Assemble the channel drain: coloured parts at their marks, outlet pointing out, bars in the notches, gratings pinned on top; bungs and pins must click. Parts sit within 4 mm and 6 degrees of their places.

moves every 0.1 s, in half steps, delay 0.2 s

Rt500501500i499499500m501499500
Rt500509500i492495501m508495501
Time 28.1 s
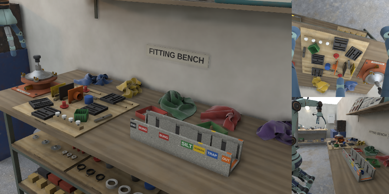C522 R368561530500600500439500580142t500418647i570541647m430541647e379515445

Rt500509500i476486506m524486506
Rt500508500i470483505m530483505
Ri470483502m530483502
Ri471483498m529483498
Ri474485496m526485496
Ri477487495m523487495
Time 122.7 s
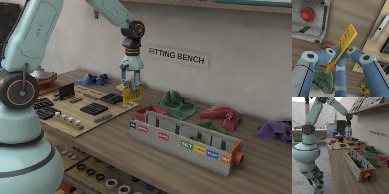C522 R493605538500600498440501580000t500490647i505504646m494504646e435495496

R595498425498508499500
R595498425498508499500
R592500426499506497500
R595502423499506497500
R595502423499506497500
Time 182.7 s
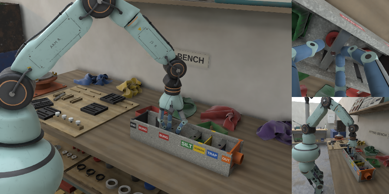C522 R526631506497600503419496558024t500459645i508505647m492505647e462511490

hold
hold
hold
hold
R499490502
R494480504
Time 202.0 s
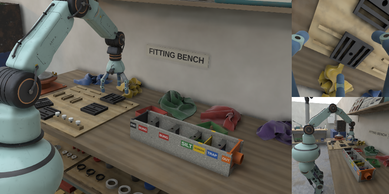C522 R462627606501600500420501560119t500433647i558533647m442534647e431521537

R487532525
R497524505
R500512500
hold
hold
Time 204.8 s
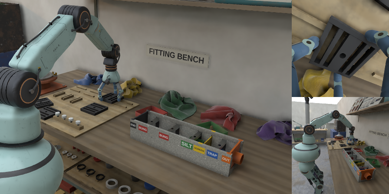C522 R458643612500600500420500560094t500452647i553524647m447524647e431532544

R500494500t500524495m557482482
R501484498i443482482
R508470488t500523495i444483483m556483483
R521458472
R537454454t500522495i444484483m556484483
R553454435t500521496
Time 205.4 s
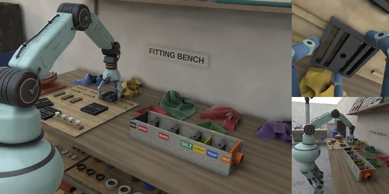C522 R460638609500600500420500560094t500452647i553525647m447524647e431528541

R563460425t500520496i444485483m556485483
R565466421
R567470417t500519496i443485483m557486483
R567474417t500518497
R569476418i443486483
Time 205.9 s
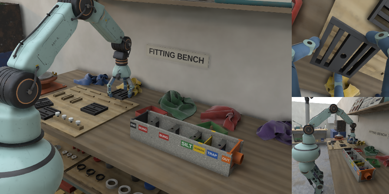C522 R479628587500600501420500560094t500453646i553525647m447525647e438516528

R566478419t500517497m557486483
R567480417t500516497i442486483
R567480417t500515498i442486483m558487483
R567480417i442487483
R567480417498500499500t500514498
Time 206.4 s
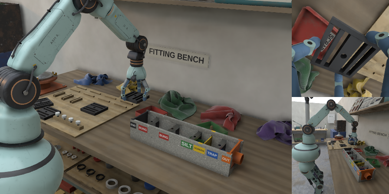C522 R496623566500600501420499560094t500453647i553526647m447526647e444510515

R567482417m558487483
R567482417t500513498i441487482
R566484419t500512498i441488482m559488482
R569484418
R569484418
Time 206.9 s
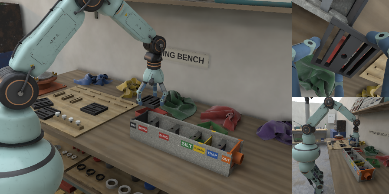C522 R516619541500600500420500560094t500453647i553527647m447526647e452508505

R567484417
R567484417
R567486417
R568486416498498499500
R568488416
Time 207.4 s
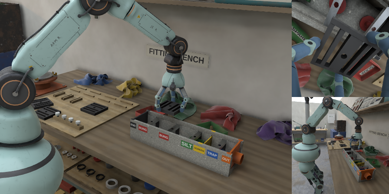C522 R535615518500600500420500560094t500454647i553527647m447526647e460511495

R570488417
R567492417
R567494417
R568494416
R567498417
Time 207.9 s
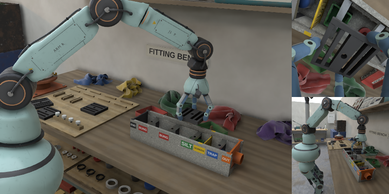C522 R554614494500600500420500560094t500454647i553527647m447526647e471520485

R566504419
R558514431
R543526448
R526530466
R510524489
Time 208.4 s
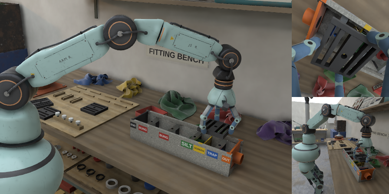C522 R569619476500600500420500560094t500454647i553527647m447526647e483536474

R503514499
R499504502
hold
hold
hold
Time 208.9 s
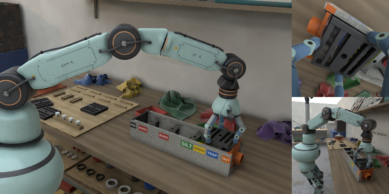C522 R570622475500600500420500560094t500454647i553527647m447526647e484539474

R501498498502498501500
R502502496
R501504498
R500504500502500501500
R499506502
R500506500
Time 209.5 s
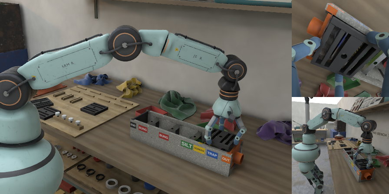C522 R570624475500600501419499559094t500454647i553527647m447526647e485541473

R500506500
R498504499
R500496500
R500496500
hold
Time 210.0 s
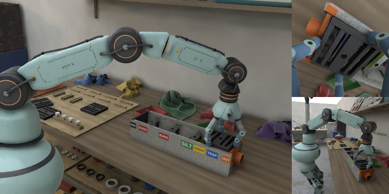C522 R570625475499600501419499559094t500454647i553527647m447527647e486542473

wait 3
Ri442486483m557486483
R498500499t500505500i469491497m530491497
Rt500499500i500500501m500500501
Rt500498500i502501500m498502500
Rt500496500i504503500m498503500
R500500500t500482500i510508500m492507500
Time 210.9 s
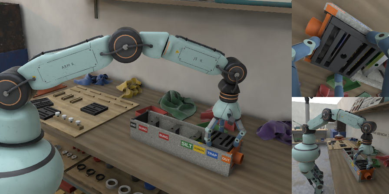C522 R570625475499600501419499559097t500453647i554527647m444526647e486542473

Ri507507500m494506500
Rt500488499i501503499m499503499
Ri496500499m504500499
R500494500m503500499
R500484500
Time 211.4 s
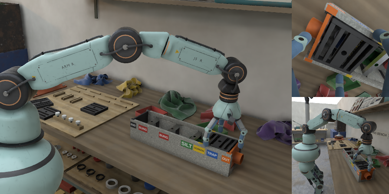C522 R570625475500600501419499559118t500435647i560533647m440533647e485542473

R500476500
R498474499
R500482500
R500492500
hold
